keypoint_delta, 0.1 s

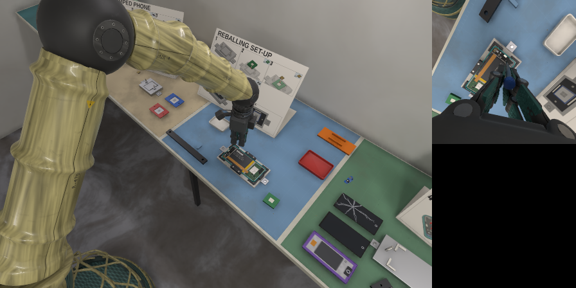R 77 756 563, -1 100 0, 37 1 93, 8. Base. Camera 856, -1 81 58, 100 1 0

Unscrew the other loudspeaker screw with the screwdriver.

R494499492493501510508501489 B500500500
